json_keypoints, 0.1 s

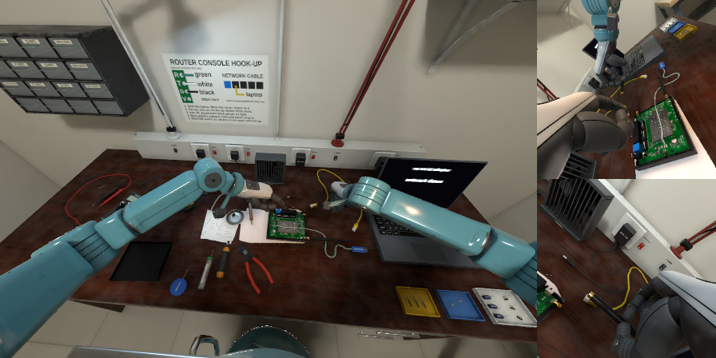R 527 -196 826, 0 1 -100, 100 -3 0, 0, tips 18 36 106, 19 54 108, 6 42 63. L 483 39 853, 4 -13 -99, -32 94 -14, 0, tips 33 -78 95, 29 -110 122, 5 -40 64. Base. Head 3 47. Camera 156 5 1343, 68 4 -73, 6 -100 0
{"right": {"points": [527.1, -196.6, 945.7, 517.5, -195.5, 825.7, 537.4, -196.1, 825.7], "thumb": [17.9, 35.6, 106.2], "index": [18.9, 53.6, 107.9], "middle": [5.8, 41.6, 62.6]}, "left": {"points": [477.3, 54.3, 971.7, 479.3, 47.9, 851.5, 485.7, 29.1, 854.2], "thumb": [32.5, -77.9, 94.6], "index": [28.8, -110.2, 121.6], "middle": [5.4, -40.3, 63.8]}, "base": [0.0, 0.0, 0.000], "head": [0.060, 0.815]}

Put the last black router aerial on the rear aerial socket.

{"right": {"points": [526.8, -196.5, 945.8, 517.2, -195.3, 825.8, 537.2, -195.9, 825.8], "thumb": [18.4, 39.1, 104.5], "index": [19.9, 50.3, 106.4], "middle": [5.9, 41.5, 62.6]}, "left": {"thumb": [33.3, -78.1, 94.3], "index": [28.8, -109.5, 121.7], "middle": [5.4, -40.3, 63.7]}, "base": [0.0, 0.2, 0.000], "head": [0.058, 0.815]}
